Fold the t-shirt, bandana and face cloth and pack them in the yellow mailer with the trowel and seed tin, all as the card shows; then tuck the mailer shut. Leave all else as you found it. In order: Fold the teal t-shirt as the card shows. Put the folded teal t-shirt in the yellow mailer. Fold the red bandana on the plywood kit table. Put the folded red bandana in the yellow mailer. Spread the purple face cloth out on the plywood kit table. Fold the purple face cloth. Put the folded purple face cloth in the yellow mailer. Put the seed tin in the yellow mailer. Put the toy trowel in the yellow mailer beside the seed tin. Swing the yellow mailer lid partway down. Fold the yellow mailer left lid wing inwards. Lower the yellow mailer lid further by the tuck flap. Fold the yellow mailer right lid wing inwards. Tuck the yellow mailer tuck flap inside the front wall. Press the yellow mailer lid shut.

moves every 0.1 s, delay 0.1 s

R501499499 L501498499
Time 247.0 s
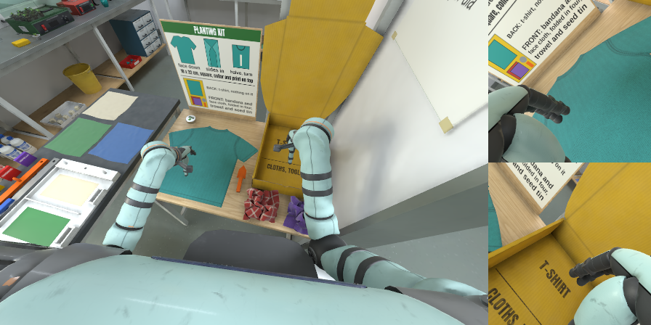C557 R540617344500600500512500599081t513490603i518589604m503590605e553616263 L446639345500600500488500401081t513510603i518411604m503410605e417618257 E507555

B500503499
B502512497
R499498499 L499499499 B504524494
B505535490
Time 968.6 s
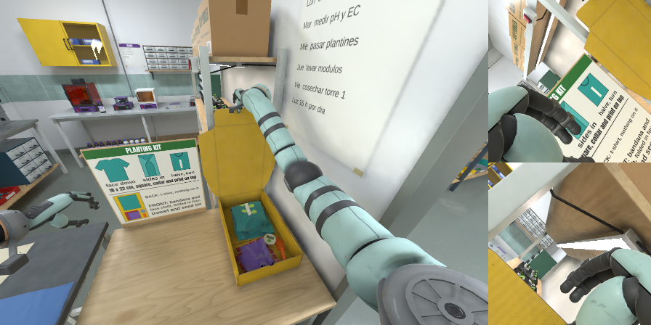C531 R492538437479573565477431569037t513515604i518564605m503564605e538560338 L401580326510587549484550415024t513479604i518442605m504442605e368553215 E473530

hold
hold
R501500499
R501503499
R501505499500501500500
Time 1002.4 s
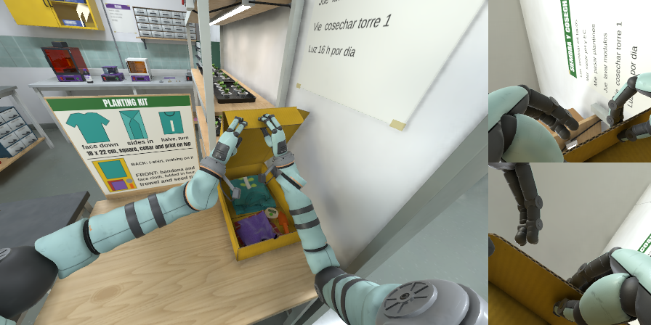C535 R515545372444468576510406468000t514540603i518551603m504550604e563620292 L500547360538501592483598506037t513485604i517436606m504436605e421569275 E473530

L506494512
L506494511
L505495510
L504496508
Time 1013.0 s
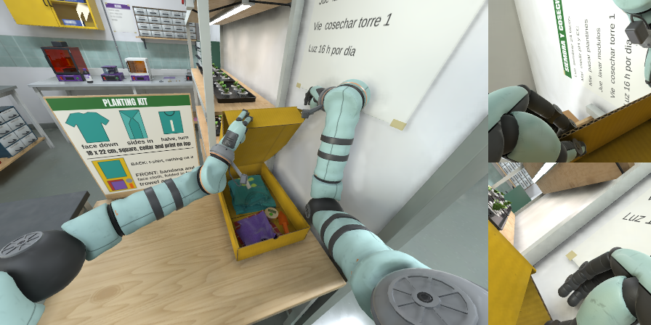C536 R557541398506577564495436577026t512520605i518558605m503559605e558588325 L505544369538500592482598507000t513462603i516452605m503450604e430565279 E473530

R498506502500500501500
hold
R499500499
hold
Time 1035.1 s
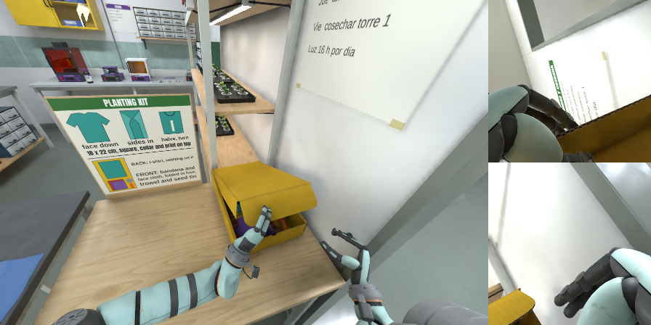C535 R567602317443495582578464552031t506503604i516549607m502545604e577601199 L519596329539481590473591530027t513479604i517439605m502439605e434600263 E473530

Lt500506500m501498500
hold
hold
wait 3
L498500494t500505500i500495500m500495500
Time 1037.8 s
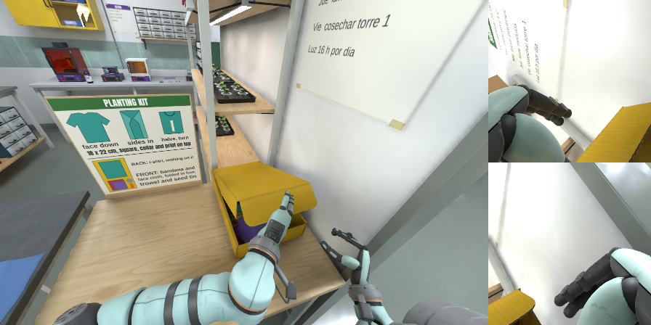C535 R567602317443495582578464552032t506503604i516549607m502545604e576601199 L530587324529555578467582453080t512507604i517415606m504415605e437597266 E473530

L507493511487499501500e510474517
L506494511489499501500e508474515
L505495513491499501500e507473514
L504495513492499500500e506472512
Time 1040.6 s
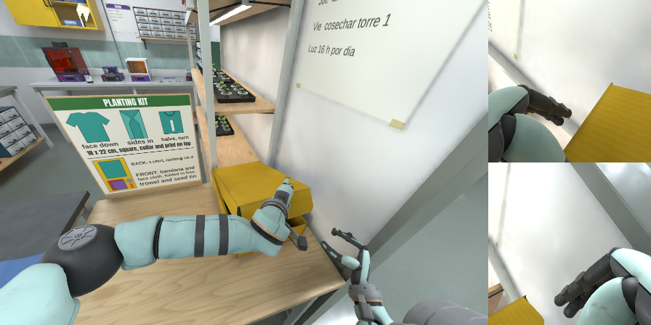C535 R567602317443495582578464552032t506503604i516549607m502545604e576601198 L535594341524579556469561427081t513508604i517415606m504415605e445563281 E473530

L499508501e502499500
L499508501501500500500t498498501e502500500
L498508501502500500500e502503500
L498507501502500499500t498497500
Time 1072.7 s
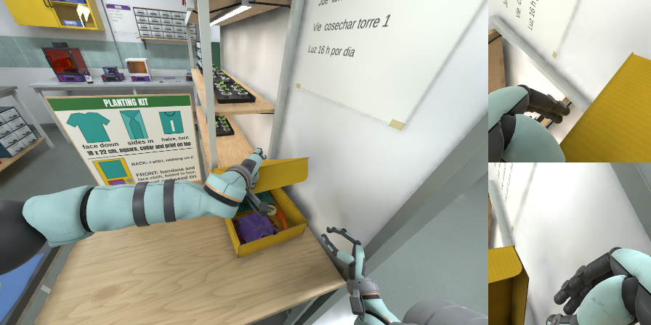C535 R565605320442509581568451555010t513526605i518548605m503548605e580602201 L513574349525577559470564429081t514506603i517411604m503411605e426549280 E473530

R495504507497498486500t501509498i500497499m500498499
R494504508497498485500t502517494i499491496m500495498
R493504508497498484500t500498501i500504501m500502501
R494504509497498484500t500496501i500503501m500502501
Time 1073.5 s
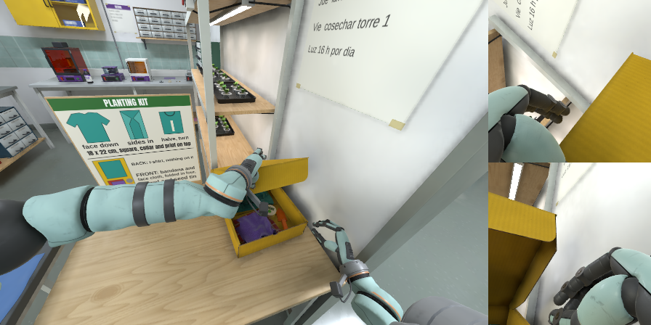C535 R561611328449542575537432563004t513531604i518548605m503548605e587606210 L513574349525577559470564429081t513506603i517411604m503411605e426549280 E473530

R491505513497498485500
R491505514496499485500
R490504515496499485500
R490504516496498485500
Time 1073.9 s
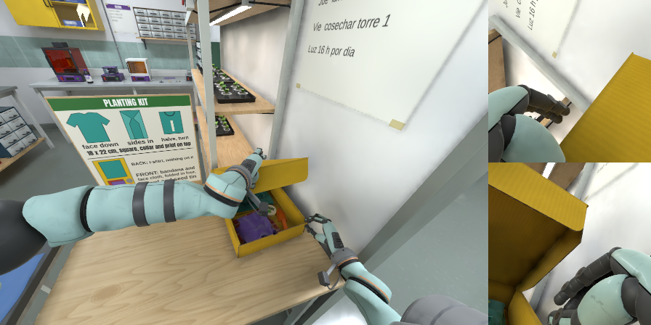C535 R557614334459557572518428567006t513530605i517548606m503549605e589610217 L513574349525577559470564429081t513506603i517411604m503411605e426549280 E473530

R490505516496497485500
R490506516497498485500
R491506516497498485500
R492507515496498485500
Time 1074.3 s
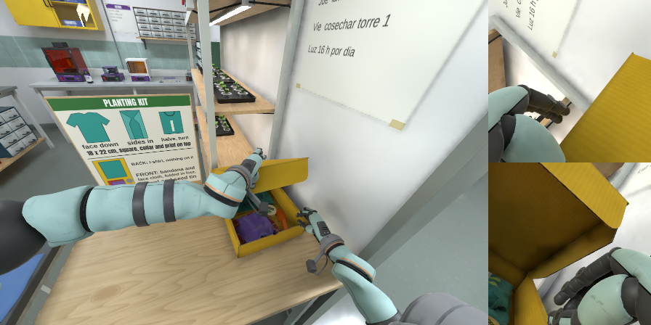C535 R553618342474570566497430572006t513530605i517548606m503549605e592614229 L513574349525577559470564429081t514507603i517411604m503411605e426549280 E473530

R493508515495498486500 Lt497498500
R494508515492498490500
R494508515489499494500
R494509515488499495500
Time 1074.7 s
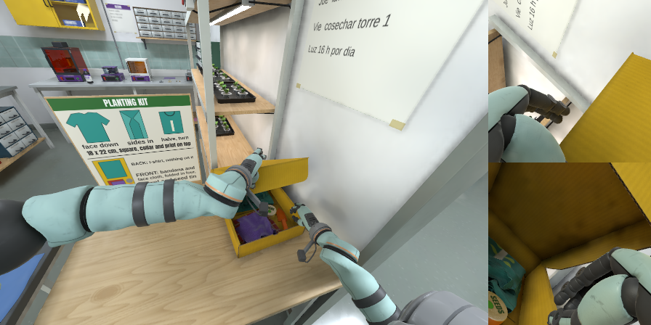C535 R550622349487579559481439577006t513530605i517548606m503549605e596616242 L513574349525577559470564429081t514506603i517411604m503411605e426549280 E473530

R495509514488499495500
R496509512489499495500
R496510511489499496500
R496510509490500496500
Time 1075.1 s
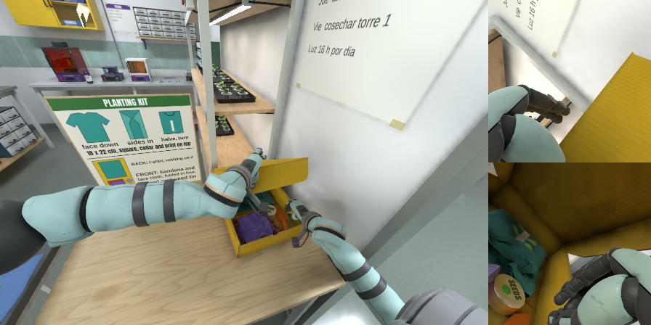C535 R549628355493590544476456586006t513530605i517548606m503549605e598615256 L513574349525577559470564429081t513506603i517411604m503411605e426549279 E473530

R497509506492500496500
R498505502495500498500
hold
R500498499
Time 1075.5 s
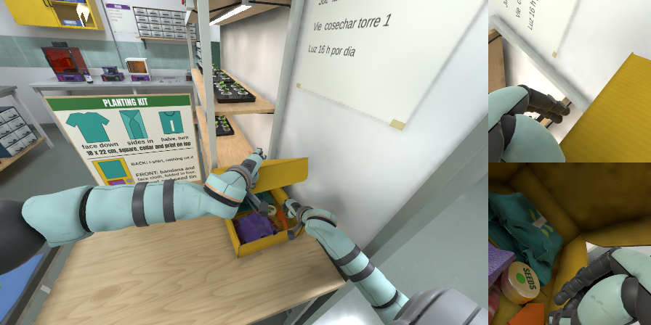C535 R548632358497594533474467591006t513530605i517548606m503549605e597615264 L513574349525577559470564429081t513506603i517411604m503411605e426549279 E473530

hold
hold
hold
hold
hold
hold
Lt498499500
hold
hold
hold
hold
hold
Lt499499500
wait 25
Lt499499501
hold
hold
Lt498498500
hold
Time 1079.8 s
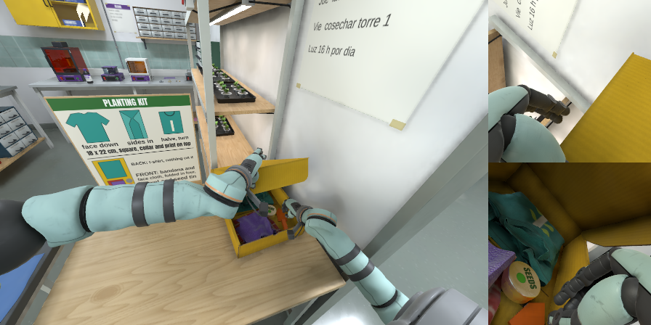C535 R548632358497595532474468591006t513530605i517548606m503549605e597615264 L513574349525577559470564429081t514507603i517411604m503411605e426549279 E473530

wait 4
R499500499
R499504501497500499500 Lt497498500
R499509503494499498500
R499511504494499498500
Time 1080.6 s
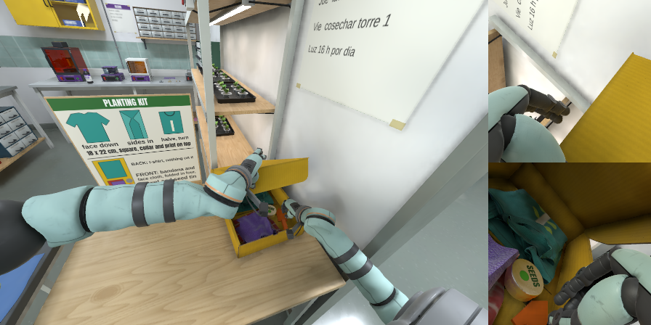C535 R548634358497595531474470592006t513530605i517548606m503549605e597615265 L513574349525577559470564429081t514506603i517411604m503411605e426549280 E473530

R499510503494500497500
R499510501493500497500
R500510500493500498500
R501509499496500498500
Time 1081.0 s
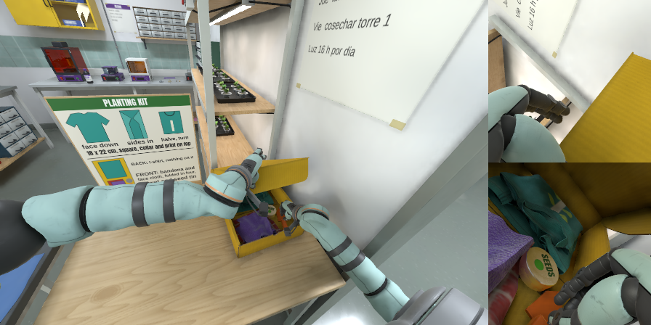C535 R547640359501598519472482594006t513530605i517548606m503549605e596615270 L513574349525577559470564429081t514506603i517411604m503411605e426549279 E473530

R500507499
R500505499
R500504499
R500503499
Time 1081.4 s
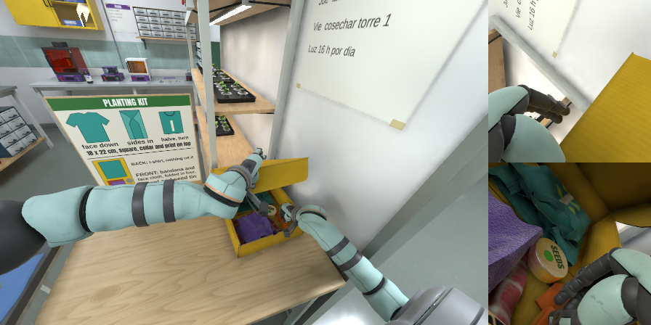C535 R548643359503598517472484595006t513530605i517548606m503549605e596615270 L513574349525577559470564429081t513506603i517411604m503411605e426549279 E473530

R500502499
hold
hold
Rt500499500
hold
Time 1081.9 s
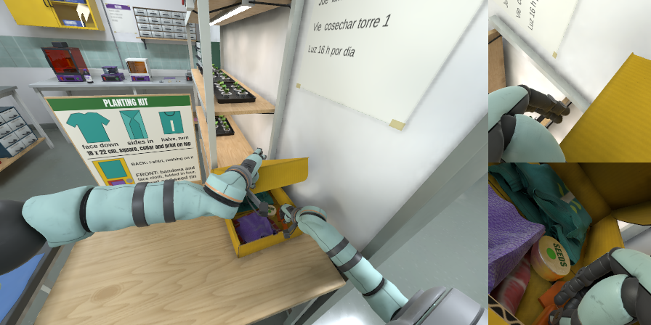C535 R548645360503599517472484595005t513530604i517548606m503549605e596615270 L513574349525577559470564429081t513506603i517411604m503411605e426549280 E473530

hold
Rt500499500
R499500500500500500500
hold
Rt500499500
R500499499
hold
hold
hold
hold
hold
hold
Rt501498501
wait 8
R499500500
hold
R499500501
R499500502
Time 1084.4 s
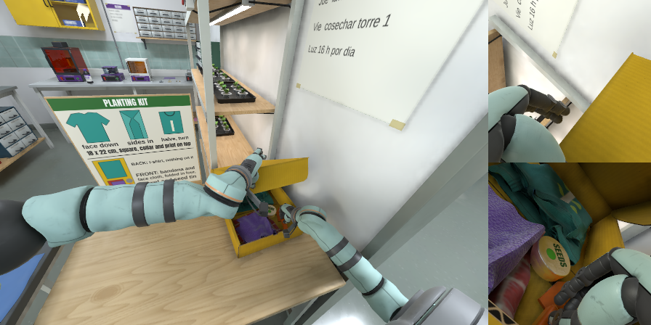C535 R548644360503599517472484595006t513530605i517548606m503549605e596615271 L513573349525577559470564429081t513506603i517411604m503411605e426549280 E473530

R499500502
R499500502
R499500502
R499500502
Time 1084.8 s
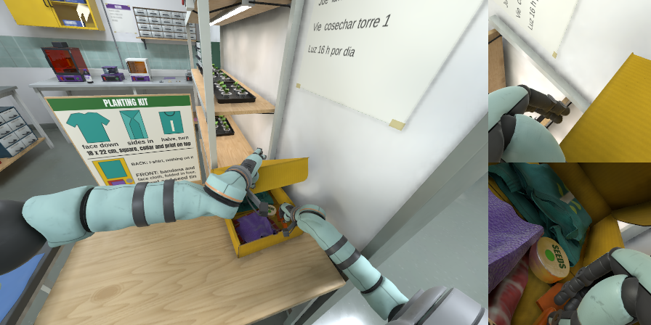C535 R548644361502599517472484595007t513529605i517548606m503549605e595615272 L513574349525577559470564429081t513506603i517411604m503411605e426549280 E473530

R499500502t500500499
R499500501
R499500501t500501500
hold
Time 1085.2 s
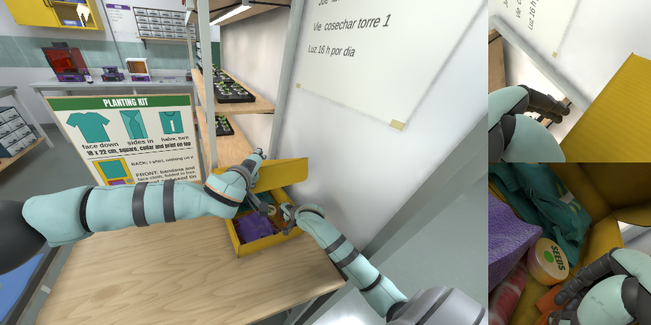C535 R547645362503599517472485595007t513529604i517548606m503549605e595615272 L513574349525577559470564429081t513506603i517411604m503411605e426549280 E473530

hold
hold
hold
hold
hold
hold
hold
Rt500499500
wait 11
Rt500498501
hold
hold
hold
hold
R500497500
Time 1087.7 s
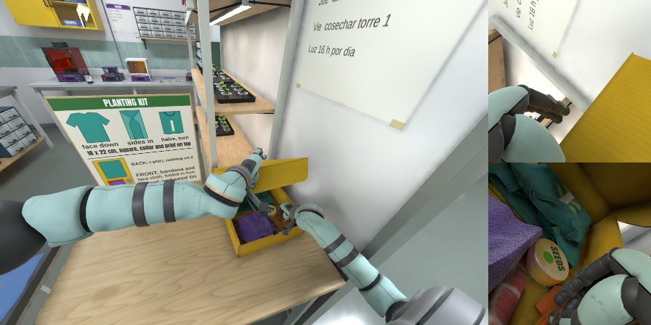C535 R547644362502599517472484595006t513530605i517548606m503549605e595615273 L513574349525577559470564429081t513506603i517411604m503411605e426549280 E473530

R499494500t500498500
R499493500499501500500t500499500
R499494499497502500500t500501500
R499496498495502499500e500497510
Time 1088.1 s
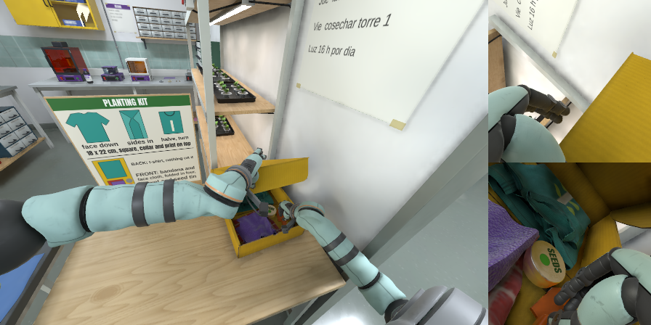C535 R547643362503599516472485595007t513529605i517548606m503549605e595615273 L513574349525577559470564429081t513506603i517411604m503411605e426549279 E473530

R498497498493503499500
R498497497493503499500
R497497496493503499500
R497498495494503499500
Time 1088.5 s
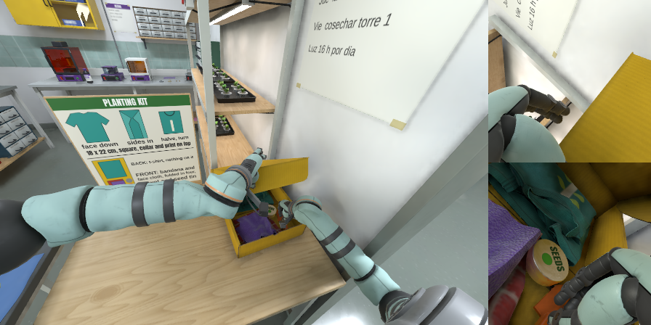C535 R547642361504600507476494597006t513530605i517548606m503549605e594614277 L513573349525577559470564429081t513506603i517411604m503411605e426548279 E473530

R497498495494503499500
R497498495495502499500
R497498496497502499500
hold
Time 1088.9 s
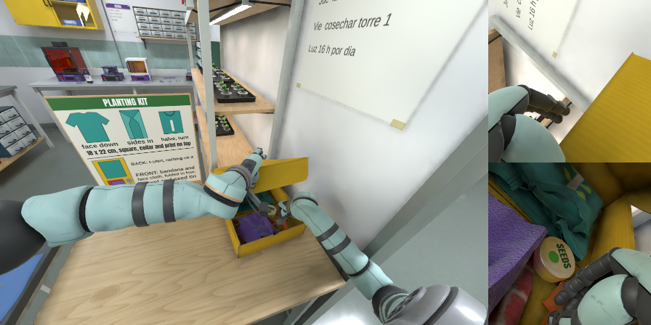C535 R546642359506600498480504598006t513530605i517548606m503549605e591615280 L513573349525577559470564429081t513506603i517411604m503411605e426548279 E473530

hold
hold
Rt501501500i500502500
Rt516506498i501516502m500508503
Rt534520489i503543497m499526505
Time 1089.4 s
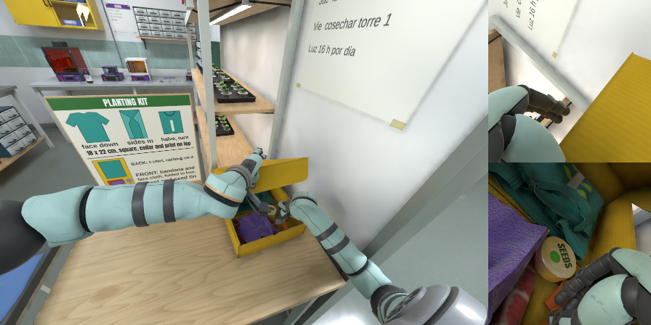C535 R545642358506600496481505598006t514530605i517550606m503549605e591615280 L513573349525577559470564429081t513506603i517411604m503411605e426548279 E473530

Rt539534477i504557485m500559496
Rt525543466i504553475m500566482
Rt504540466i502532478m501547480
Rt495525478i501515487m501521485
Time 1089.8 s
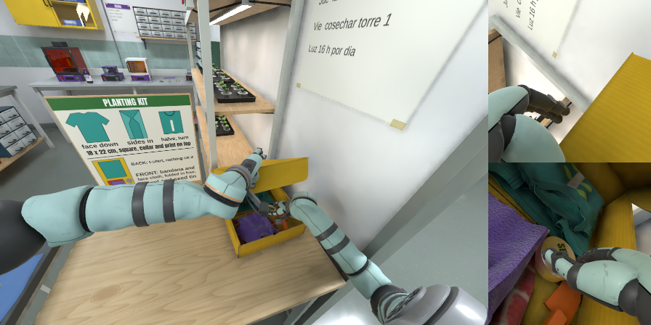C535 R545642358506600496481505598032t558568578i522612590m503613600e591615280 L513573349525577559470564429081t513506603i517411604m503411605e426548279 E473530

Rt494510492i500502498
Rt495500502i496489511m500494504
Rt494487509i492462523m499459515
Rt487476511i493437521m500424498
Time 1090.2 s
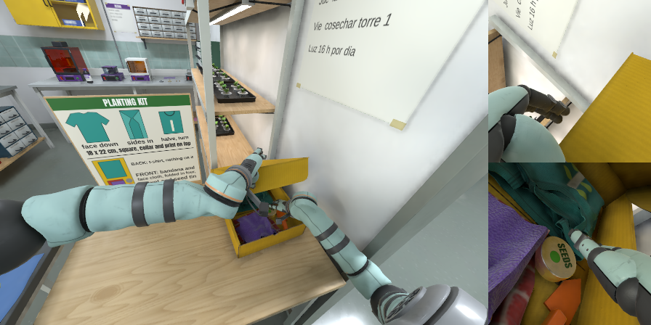C535 R545642358506600496481505598021t552583566i520613590m504619595e591615280 L513573349525577559470564429081t513506603i517411604m503411605e426548279 E473530

Rt477466505i496437510m502425466
Rt473466496
Rt478465494i501479497
Rt480464493i501487497m500498493
